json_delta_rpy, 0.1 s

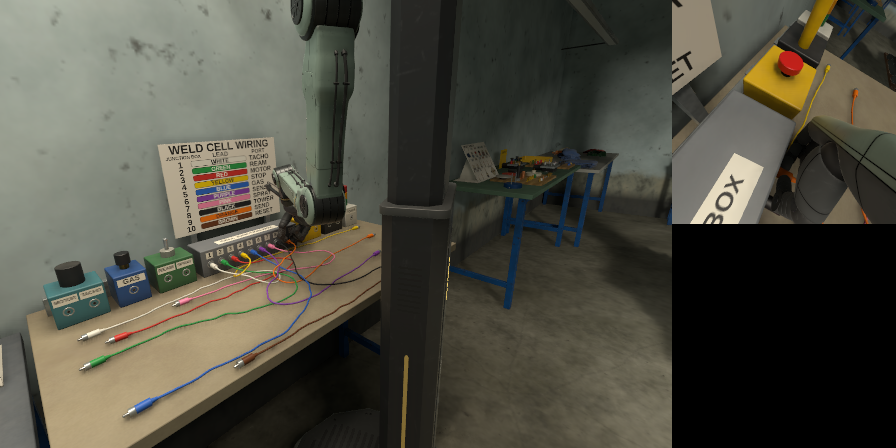R 398 -315 31, 28 33 -90, -43 -80 -42, 2, tips 20 38 128, 25 64 132, 8 54 76, -13 52 67. Base. Camera -198 664 458, 36 -88 -30, -93 -37 -3

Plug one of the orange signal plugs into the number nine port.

{"arm": {"position": {"x": -2.8, "y": 0.9, "z": -0.4}, "grip": 0.00}}
